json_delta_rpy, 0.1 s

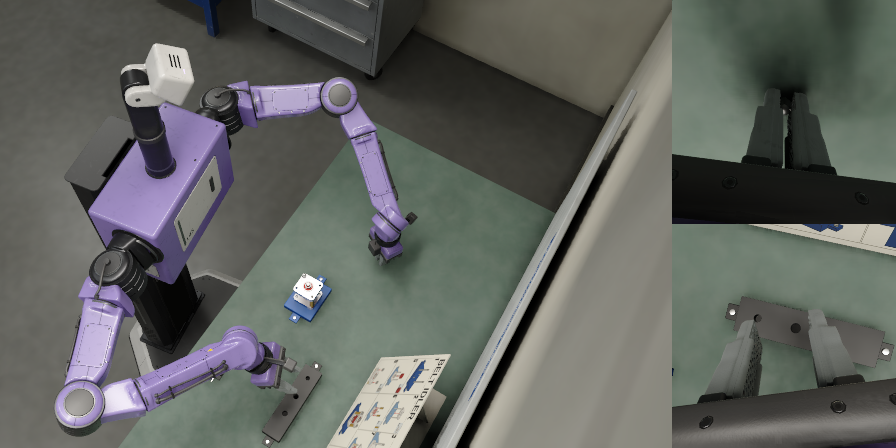R 473 -245 136, 51 14 -85, 26 -97 0, 41. L 547 201 17, 0 0 -100, 79 -62 0, 9. Base. Camera 706 -690 1775, -16 47 -87, 92 38 4

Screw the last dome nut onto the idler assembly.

{"left": {"position": {"x": -3.4, "y": -7.2, "z": 13.0}, "rotation": {"roll": 0.0, "pitch": 0.0, "yaw": 0.5}, "grip": 0.00}}
